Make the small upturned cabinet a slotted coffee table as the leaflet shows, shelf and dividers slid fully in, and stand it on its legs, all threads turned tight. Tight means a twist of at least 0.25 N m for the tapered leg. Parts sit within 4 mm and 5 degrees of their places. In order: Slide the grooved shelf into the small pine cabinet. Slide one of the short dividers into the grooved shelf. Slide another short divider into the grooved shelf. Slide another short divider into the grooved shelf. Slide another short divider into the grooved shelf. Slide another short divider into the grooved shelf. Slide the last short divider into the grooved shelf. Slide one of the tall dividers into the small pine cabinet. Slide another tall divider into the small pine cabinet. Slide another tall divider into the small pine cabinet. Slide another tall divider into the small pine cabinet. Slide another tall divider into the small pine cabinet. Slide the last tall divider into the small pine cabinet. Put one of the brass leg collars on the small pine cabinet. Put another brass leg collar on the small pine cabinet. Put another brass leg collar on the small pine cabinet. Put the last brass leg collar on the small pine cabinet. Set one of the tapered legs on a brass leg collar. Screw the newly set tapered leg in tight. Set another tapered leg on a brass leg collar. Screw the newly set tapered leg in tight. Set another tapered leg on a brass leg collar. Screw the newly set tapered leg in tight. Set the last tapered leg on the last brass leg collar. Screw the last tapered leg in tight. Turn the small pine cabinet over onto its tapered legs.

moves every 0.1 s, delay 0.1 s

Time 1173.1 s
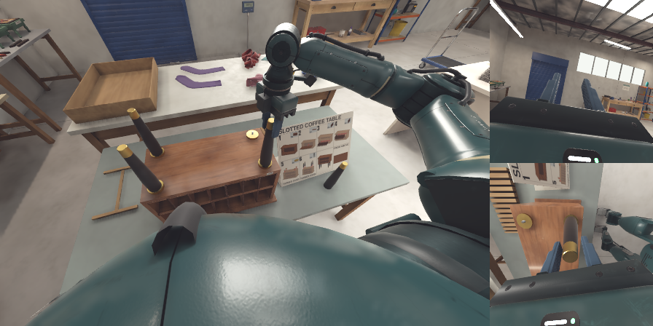C552 R520583345499600500566501425038e590543321 L403488331482454587598500520042e368541229 E483552

R500500501499445500500
R500499500499445500500
R500500500500444500500
R500500500500445500500e501496500
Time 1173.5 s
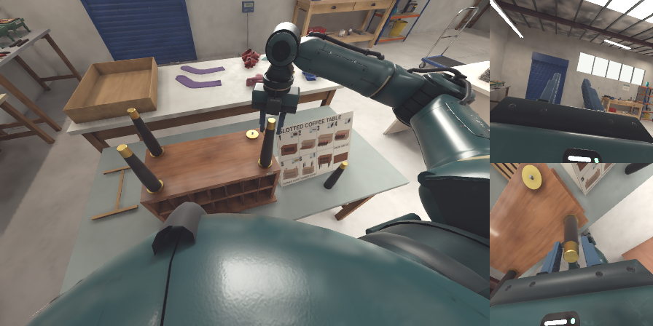C552 R520583345499600500600501499038e590544321 L403488331482454587598500520042e368541229 E483552

R500500500500445500500
R500500500500445500500
R500500500500445500500
R500500500500445500500
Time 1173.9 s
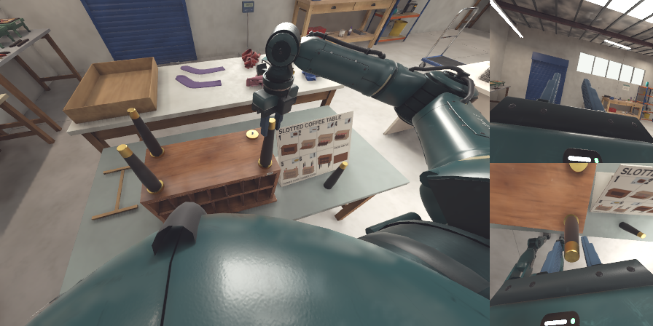C552 R520582345499600500569500573038e590543321 L403488331482454587598500520042e368541229 E483552

R500500500500445500500
R500500500500445500500e501496500
R500500500500445500500
R500500500500445500500
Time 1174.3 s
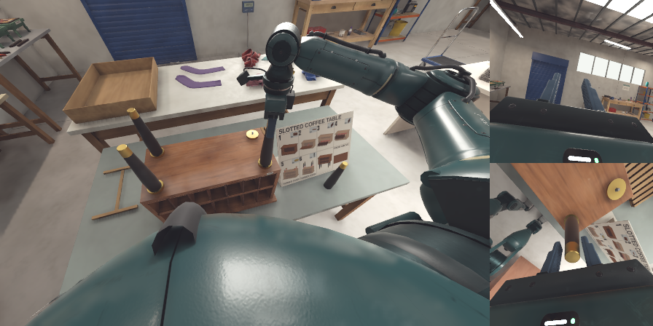C552 R520582345499600500493500600038e590542321 L403488331482454587598500520042e368541229 E483552

R500500500500445500500
R500500500500445499500
R500500500500445499500
R500500500499445500500e501495500
